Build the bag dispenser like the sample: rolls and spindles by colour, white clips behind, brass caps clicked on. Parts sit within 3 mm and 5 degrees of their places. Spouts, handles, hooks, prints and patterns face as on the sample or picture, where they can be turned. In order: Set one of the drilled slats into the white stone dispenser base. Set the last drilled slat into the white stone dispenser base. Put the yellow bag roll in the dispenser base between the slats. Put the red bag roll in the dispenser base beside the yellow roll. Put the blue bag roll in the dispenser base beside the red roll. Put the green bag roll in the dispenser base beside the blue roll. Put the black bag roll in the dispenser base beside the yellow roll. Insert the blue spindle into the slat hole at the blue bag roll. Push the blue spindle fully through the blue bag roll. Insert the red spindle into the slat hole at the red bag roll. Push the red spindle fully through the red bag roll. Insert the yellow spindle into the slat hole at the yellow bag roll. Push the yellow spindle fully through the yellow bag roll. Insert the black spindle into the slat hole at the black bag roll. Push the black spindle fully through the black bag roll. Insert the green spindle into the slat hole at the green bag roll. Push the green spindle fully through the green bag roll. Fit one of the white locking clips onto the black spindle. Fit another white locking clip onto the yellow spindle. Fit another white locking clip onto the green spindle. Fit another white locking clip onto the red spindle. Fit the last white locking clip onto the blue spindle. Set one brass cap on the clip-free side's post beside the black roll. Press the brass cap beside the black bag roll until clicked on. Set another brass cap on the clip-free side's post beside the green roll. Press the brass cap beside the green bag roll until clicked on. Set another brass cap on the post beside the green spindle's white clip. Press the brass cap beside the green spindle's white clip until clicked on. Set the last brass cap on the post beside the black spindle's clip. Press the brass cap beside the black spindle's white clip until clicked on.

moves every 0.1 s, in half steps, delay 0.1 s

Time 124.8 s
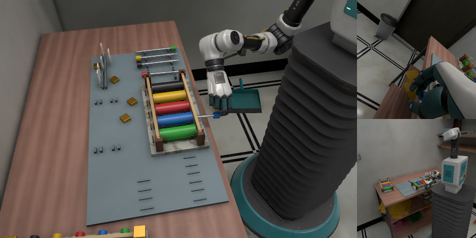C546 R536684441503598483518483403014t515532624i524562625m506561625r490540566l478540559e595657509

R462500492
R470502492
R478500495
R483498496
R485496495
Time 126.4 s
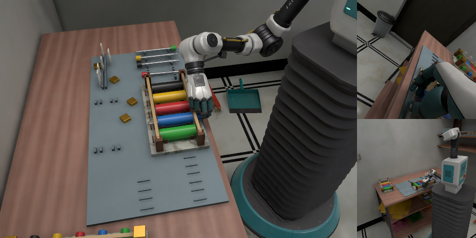C546 R522685438504598483518483403014t515532624i524562625m506561625r490540566l478540559e583654502

hold
hold
R506494500
R511488502t500499500i500501500m500502500
R510470503500504500500
R502452507500512500500
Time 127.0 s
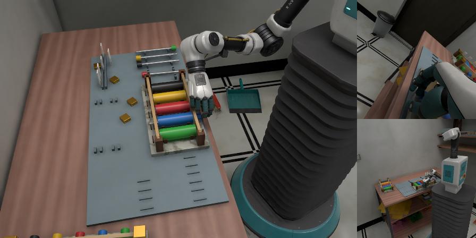C546 R523683439503598483517483403016t515532624i524562625m506563625r490540566l478540559e583654504

R490444521503530500500
R481448534503548500500
R475464542503562500500m500499500
R474482546503568500500
R472492547504570498500
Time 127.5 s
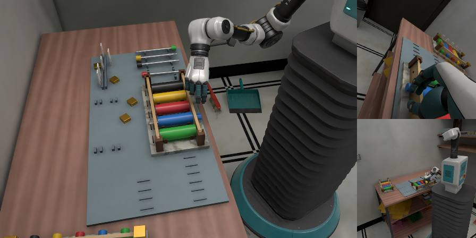C546 R517673447497599485476485404016t515531624i524563625m506563625r490540566l478540559e587653517

R471494546504570498500
R468494546504572498500
R468496546504572498500
R471496546504570498500
R471496546504570498500
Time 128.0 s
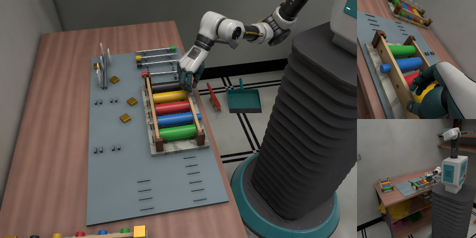C546 R509672460492599491425488435016t515532624i524563625m506562625r490540566l478540559e595654518

R470496548505572497500
R467498548504574495500
R468496546504572495500
R468496546503572497500
R468496546503570497500
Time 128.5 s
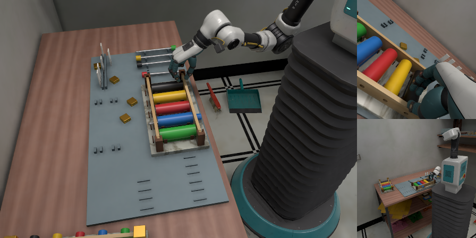C546 R501671473492600498401492491016t515532624i524563625m506562625r490540566l478540559e595657508

R467498548502572494500
R467496548502572494500
R468496546501572496500
R468496546501572496500
R468496549498572496500
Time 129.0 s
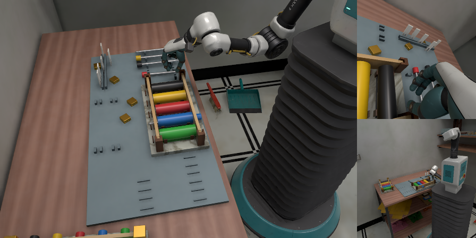C546 R493671485496600502414495551016t515532624i524563625m506562625r490540566l478540559e585655500

R470494548498572496500
R468496549498572496500
R470502548498570496500
R470512548498568499500
R475530542498560499500
